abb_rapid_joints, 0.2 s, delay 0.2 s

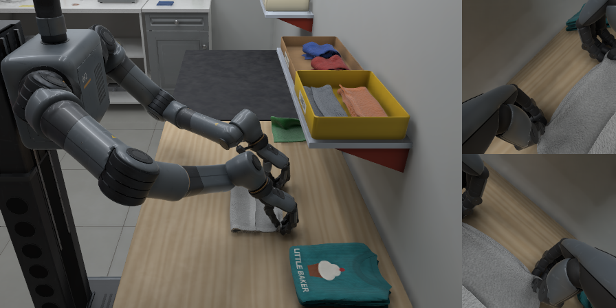R joints 60 56 -88 98 33 -50 82, 625 -160 16, -3 0 -100, 100 0 -3, 1, tips 18 44 120, 25 61 124, 6 61 124, -13 56 121. L joints 33 18 -43 85 14 -67 40, 631 29 17, -2 0 -100, -98 22 2, 0, tips 17 -47 120, 24 -56 124, 6 -57 125, -13 -51 121. Torso joints 681. Base. Camera 476 -1061 782, 1 86 -51, 100 -1 0
T_ROB_R: MoveAbsJ [59.7,56.1,-87.7,98.3,32.8,-49.7,81.9], vmax, fine, tool0;
T_ROB_R: g_MoveTo 0.6;
T_ROB_R: Set_thumb [17.9,43.7,119.7];
T_ROB_R: Set_index [24.8,60.7,123.9];
T_ROB_R: Set_middle [5.6,60.9,123.8];
T_ROB_R: Set_ring [-13.4,56.3,121.1];
T_ROB_L: MoveAbsJ [33.1,17.6,-43.5,84.5,13.7,-66.7,39.7], vmax, fine, tool0;
T_ROB_L: g_MoveTo 0.0;
T_ROB_L: Set_thumb [17.3,-47.4,120.0];
T_ROB_L: Set_index [24.3,-56.4,124.4];
T_ROB_L: Set_middle [5.6,-57.3,124.6];
T_ROB_L: Set_ring [-12.9,-51.0,121.3];
Set_torso [681.1];
Set_base [0.0,0.0,0.0];

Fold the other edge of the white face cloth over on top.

T_ROB_R: MoveAbsJ [59.4,55.9,-88.0,98.2,32.9,-49.7,81.8], vmax, fine, tool0;
T_ROB_R: g_MoveTo 0.0;
T_ROB_R: Set_thumb [21.8,68.8,106.7];
T_ROB_R: Set_index [22.8,39.7,115.9];
T_ROB_R: Set_middle [5.6,50.5,119.6];
T_ROB_R: Set_ring [-13.6,55.7,121.1];
T_ROB_L: MoveAbsJ [33.1,17.5,-43.6,83.8,13.9,-66.4,39.6], vmax, fine, tool0;
T_ROB_L: Set_thumb [21.4,-72.4,104.8];
T_ROB_L: Set_index [22.4,-36.2,114.8];
T_ROB_L: Set_middle [5.6,-44.4,118.5];
T_ROB_L: Set_ring [-13.1,-50.9,121.3];
